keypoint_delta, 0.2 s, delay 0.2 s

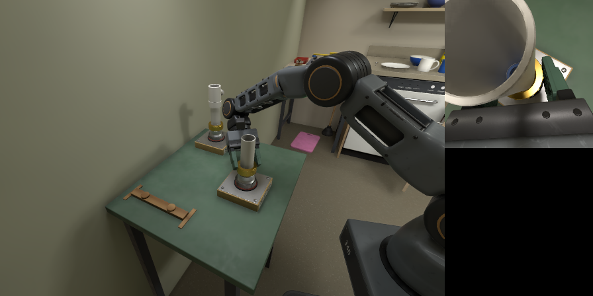R 68 405 525, 14 62 -77, -98 1 -18, 60. Camera 513, -1 55 84, 100 1 0

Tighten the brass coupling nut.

R583499476317501479363500609
